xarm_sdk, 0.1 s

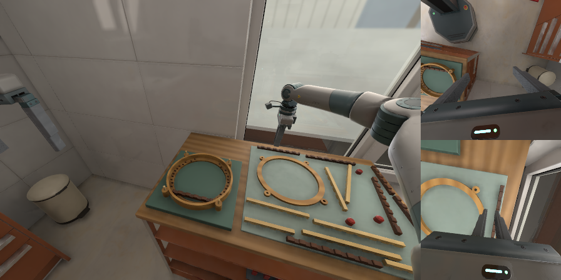R 745 -388 84, -1 1 -100, 94 -34 -1, 21. L 474 425 320, 0 0 -100, 0 100 0, 128. Base. Camera 142 -6 560, 80 -6 -59, -7 -100 0
right.set_servo_cartesian([745.4, -387.7, 84.3, -179.4, -0.4, 70.0])
right.set_gripper_position(143)
left.set_servo_cartesian([474.1, 425.0, 319.7, 180.0, -0.1, -180.0])
left.set_gripper_position(850)
base.move(0.0, 0.0, 0.0)

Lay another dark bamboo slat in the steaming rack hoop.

right.set_servo_cartesian([761.7, -416.5, 53.1, -179.9, -0.1, 70.0])
left.set_servo_cartesian([474.2, 425.2, 319.6, 180.0, -0.1, -180.0])
base.move(-0.2, -0.1, 0.0)
